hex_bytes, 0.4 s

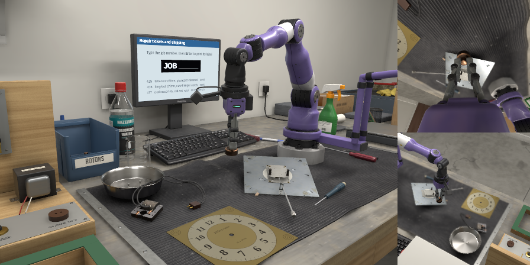R 86 198 777, 1 99 10, -11 -10 99, 11. Camera 315, 0 22 98, 100 -1 0

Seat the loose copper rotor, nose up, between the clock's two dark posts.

3E470D8096977D3A22FF7
